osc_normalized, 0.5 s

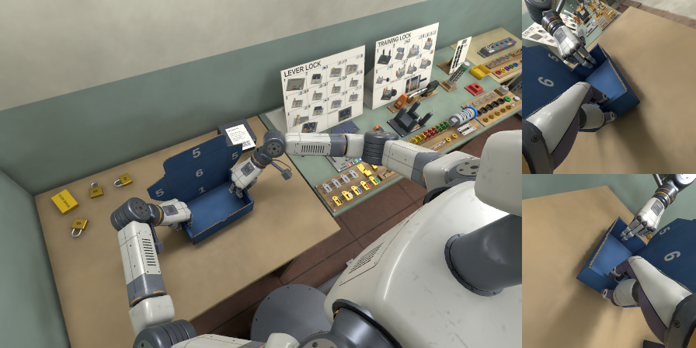R 519 -51 43, 2 1 -100, 13 99 1, 6, tips 16 40 125, 22 61 127, 3 61 127, -9 36 57, -19 30 65. L 548 185 44, 2 -1 -100, 14 99 -1, 6, tips 17 -45 125, 25 -66 129, 9 -66 134, -9 -38 58, -21 -38 54. Base. Camera 197 306 934, 32 -43 -84, -67 -73 12

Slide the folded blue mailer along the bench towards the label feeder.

[0.000, 0.000, 0.000, 0.000, 0.000, 0.000, 1.00, 0.000, 0.000, 0.000, 0.000, 0.000, 0.000, 0.000, 0.000, 0.000, 0.000, 0.000, 0.000, 0.000, 0.000, 0.000, 0.000, 0.000, 0.000, 0.000, 0.000, 0.000, -1.00, -0.020, 0.404, 0.009, -0.002, -0.275, -0.025, -0.013, -0.286, -0.040, -0.005, -0.016, 0.050, 0.001, -0.001, 0.013, 0.000, 0.000, 0.000]
